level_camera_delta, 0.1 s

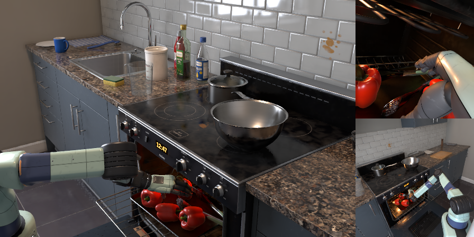R -14 877 1329, 46 83 32, 89 -42 -18, 96, tips 15 -12 123, 21 106 124, 4 106 125, -13 107 122, -28 104 102. Camera 1151, 0 39 92, 100 1 0

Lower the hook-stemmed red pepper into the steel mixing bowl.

R506508512496496499500t500500500i500500500r500500500
